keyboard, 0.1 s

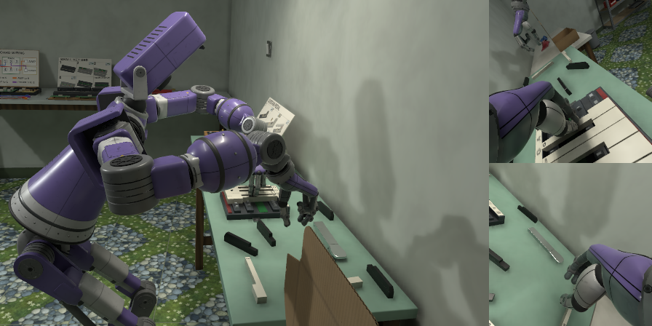R 143 440 905, 0 100 -1, 91 0 42, 27, tips 15 26 124, 24 68 125, 6 68 126, -10 40 66. L 52 529 1289, 0 100 -1, -17 1 99, 0, tips 15 -44 124, 24 -52 125, 6 -52 125, -10 -40 63. Base. Camera 1415, 1 32 95, 100 -5 0

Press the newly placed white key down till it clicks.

R> x1 L> f3 s1
